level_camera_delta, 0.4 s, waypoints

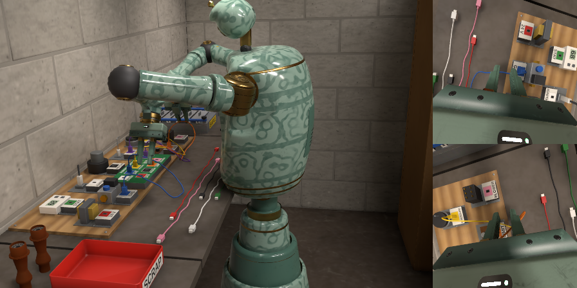R -161 497 1894, 11 87 47, 97 0 -23, 23. L -248 495 1389, -13 87 -48, -97 -3 22, 23. Base. Camera 641, -1 31 95, 100 4 0

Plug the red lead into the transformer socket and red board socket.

R525512479529500492500 L507513465470499506500 B500500500
